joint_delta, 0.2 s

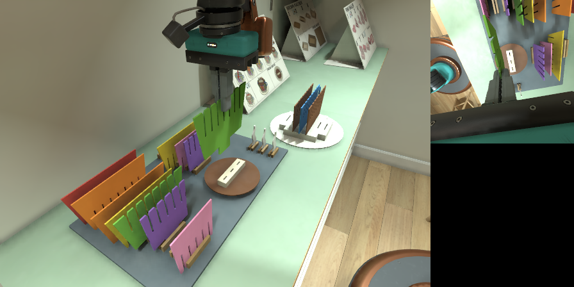R joints -2 -1 91 0 90 106, 643 21 254, 0 1 -100, 97 -23 0, 2. Camera 502 420 462, 31 -76 -57, -94 -34 -5

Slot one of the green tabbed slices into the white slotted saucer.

R575480521494497423498
